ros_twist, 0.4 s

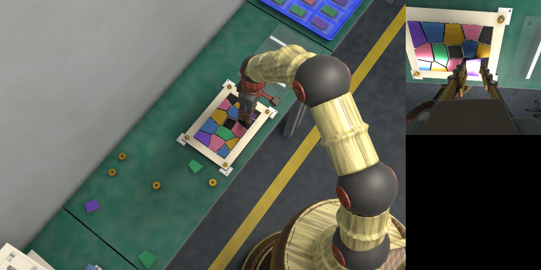R 433 -370 60, 0 2 -100, -15 -99 -2, 35. Base. Camera 261 308 1520, 18 -34 -92, -92 -40 -3

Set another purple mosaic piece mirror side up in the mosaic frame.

twist: {linear: {x: -0.020, y: -0.052, z: -0.016}, angular: {x: 0.01, y: -0.01, z: 0.13}}
gripper: {position: 0.032}
cmd_vel: {linear: {x: 0.000, y: 0.000}, angular: {z: 0.000}}
